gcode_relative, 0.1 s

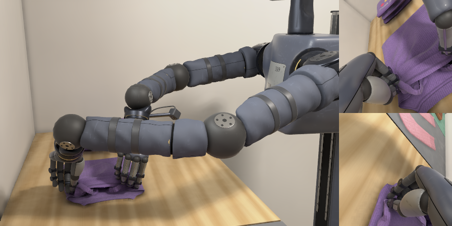R 541 183 826, 20 -7 -98, -5 100 -8, 0, tips 16 40 125, 22 54 126, 4 48 125, -13 48 122, -28 50 110. L 693 199 826, 12 -12 -99, -19 97 -14, 0, tips 13 -45 122, 19 -55 127, 4 -46 124, -13 -49 122, -28 -50 110. Base. Camera 527 1116 1226, -8 -97 -23, -100 9 -2

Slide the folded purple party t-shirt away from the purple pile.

T1 G91 G1 X0.0 Y1.0 Z0.5 A1.2 B0.0 C-0.2 S32.5
T1 M100 (thumb) -0.5 -11.3 0.7
T1 M100 (index) 0.0 7.8 0.1
T1 M100 (middle) -0.1 8.7 -0.6
T1 M100 (ring) 0.4 7.1 -0.4
T1 M100 (little) 1.7 8.8 -0.8
T2 G91 G1 X0.0 Y1.4 Z0.3 A1.6 B0.0 C0.0 S28.4
T2 M100 (thumb) -0.5 13.4 2.2
T2 M100 (index) 0.0 -11.8 0.5
T2 M100 (middle) -0.4 -11.7 1.1
T2 M100 (ring) 0.4 -6.6 -0.4
T2 M100 (little) 0.4 -9.7 -0.4
